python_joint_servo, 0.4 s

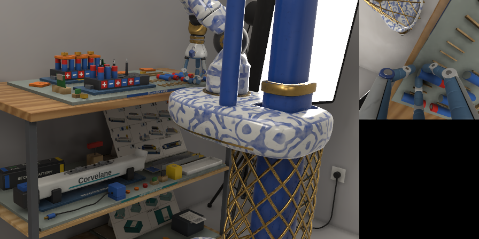R joints -24 42 -70 125 52 52 -78, 368 -192 889, -1 0 -100, 100 0 -1, 20, tips 0 -17 146, 16 8 146, -17 8 146. Torso joints 519. Base. Camera -839 1209 1186, 65 -72 -24, -73 -68 5
arm.servo_j([-0.427, 0.733, -1.226, 2.184, 0.916, 0.915, -1.368])
arm.gripper.move(0.020)
arm.move_thumb(0.000, -0.017, 0.146)
arm.move_index(0.016, 0.008, 0.146)
arm.move_middle(-0.017, 0.008, 0.146)
torso.move(0.519)
base.move(0.000, 0.000, 0.000)

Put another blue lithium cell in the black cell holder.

arm.servo_j([-0.474, 0.654, -1.290, 2.212, 0.929, 0.898, -1.394])
arm.gripper.move(0.004)
arm.move_thumb(0.000, -0.016, 0.145)
arm.move_index(0.012, 0.007, 0.144)
arm.move_middle(-0.014, 0.008, 0.145)
